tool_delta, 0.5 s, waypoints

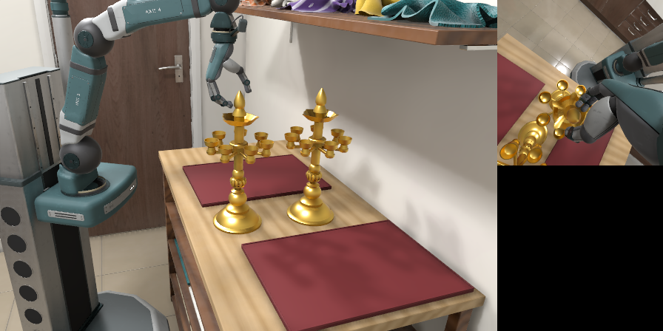R -23 243 1046, 59 80 11, -78 60 -15, 45, tips 15 17 124, 21 76 125, 4 76 125. Base. Camera 619, 1 39 92, 100 -3 0

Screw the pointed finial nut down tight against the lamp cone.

R496486448500500499514t500493500i500508500m500508500 B500500500
